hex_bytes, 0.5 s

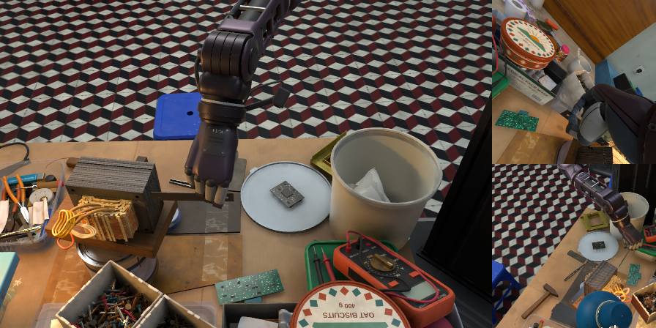R -48 514 438, -9 100 1, -16 0 -99, 0, tips 15 34 90, 16 43 92, 6 37 55, -8 34 49, -18 34 44. Camera 740, -1 71 70, 100 2 0

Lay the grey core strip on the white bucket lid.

83A7DA80E80D80B838FFF80080080080080080080180E7E380480B7E47FD80D7F9
